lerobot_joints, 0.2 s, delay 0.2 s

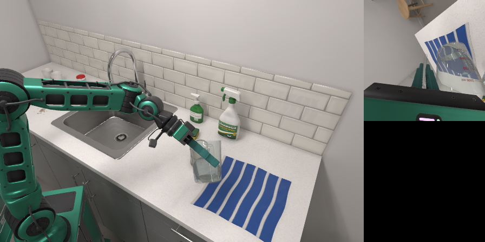R joints -36 8 -20 108 43 18 -25, 895 -106 1130, 66 -50 -56, 6 78 -62, 9. Camera 689 -616 1713, 15 78 -60, 98 -20 -2
{"j1.pos": -36.4, "j2.pos": 7.5, "j3.pos": -19.6, "j4.pos": 108.4, "j5.pos": 43.0, "j6.pos": 18.3, "j7.pos": -25.1, "grip.pos": 7}

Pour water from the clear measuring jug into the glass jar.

{"j1.pos": -46.2, "j2.pos": 13.9, "j3.pos": -21.6, "j4.pos": 105.1, "j5.pos": 57.2, "j6.pos": 16.1, "j7.pos": -32.2, "grip.pos": 0}
